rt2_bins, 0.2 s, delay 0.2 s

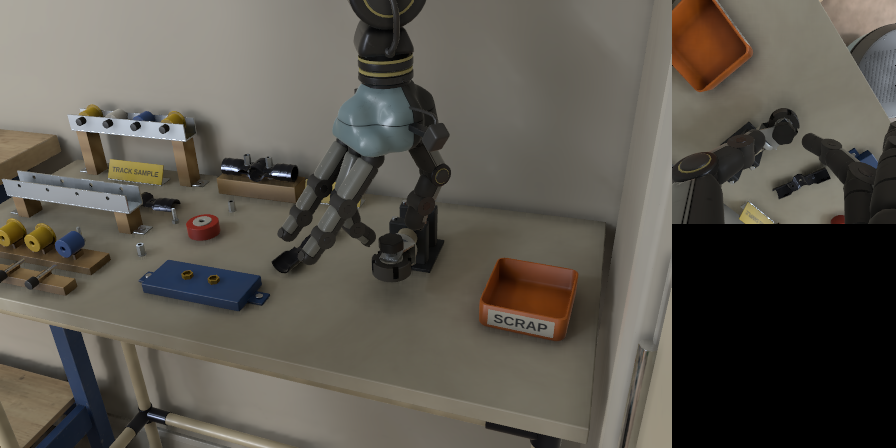R 699 0 109, 0 -1 -100, -99 13 0, 44, tips 0 -35 176, 30 121 160, 0 32 178, -30 121 160. Camera 272 -558 500, 46 74 -49, 83 -56 -6

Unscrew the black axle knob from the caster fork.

0 128 128 125 128 128 128 181 128 128 128 128 127 129 128 128 128 128 127 129
